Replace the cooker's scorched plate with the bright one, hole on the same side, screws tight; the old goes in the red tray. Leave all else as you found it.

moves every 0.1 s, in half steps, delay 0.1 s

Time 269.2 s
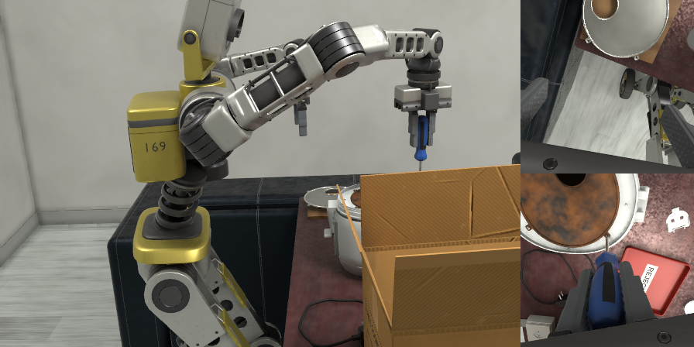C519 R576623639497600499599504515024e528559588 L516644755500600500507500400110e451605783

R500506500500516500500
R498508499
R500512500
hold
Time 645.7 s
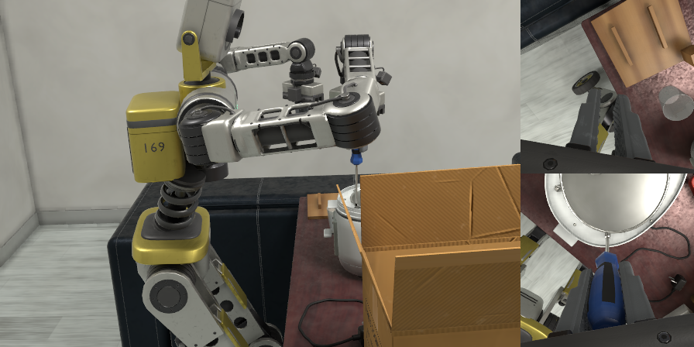C519 R542624641497600503580504440024e533587570 L518643754499600500572500431015e453599783

R500510500
R500510500
hold
hold
R500510500500534500500
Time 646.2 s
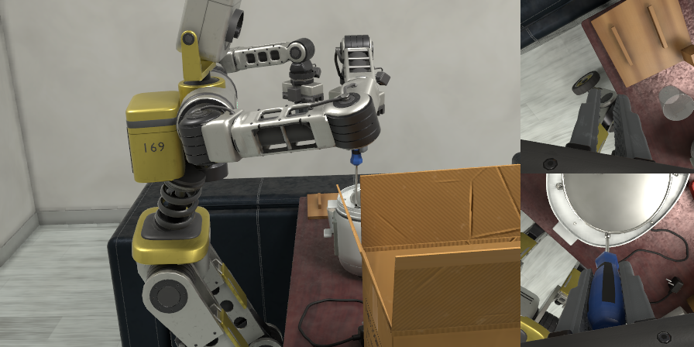C519 R542624641498600503581503442024e533587570 L518643754499600500572500431015e453599783

R500510500497560501500
R496510507493546496500e501482511
R492510512490520493500
R493510510491514495500
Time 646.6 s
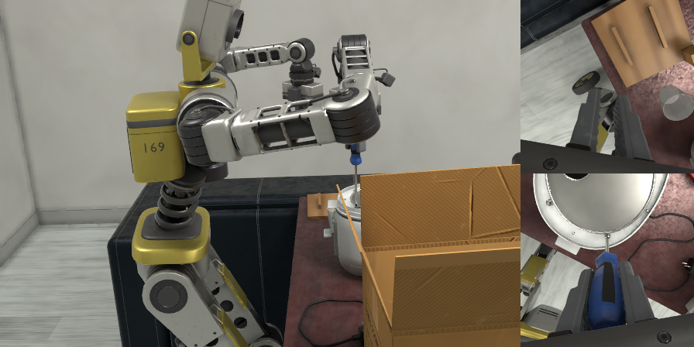C519 R541624642500600500562500421024e533585571 L518643754499600500572500431015e453599783

R499510502498522499500
R505510491507544504500
R507510483513568506500
R504510489509590505500
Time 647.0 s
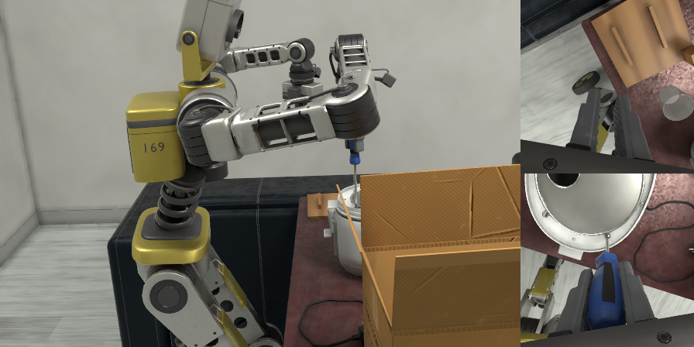C519 R541624641500600502535502406024e532584570 L518643754499600500572500431015e453599783

R499510496501604503500
R496510501497610501500e494480498
R496510501497612501500
R496510499500612500500
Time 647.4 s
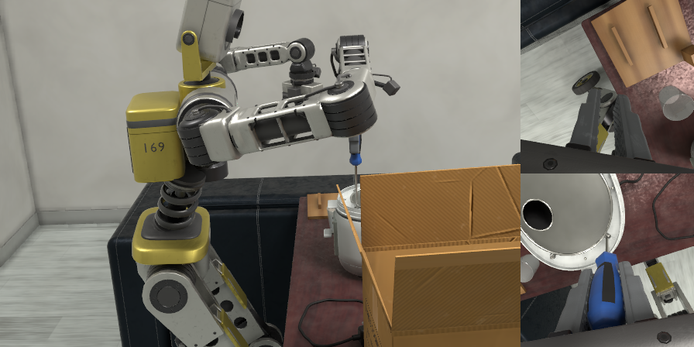C519 R541624641501600502459502409024e531580569 L518643754499600500572500431015e453599783

R496510499500612500500
R497510501499612502500
R497510501499612502500e494478505
R497510501499612502500e493476502
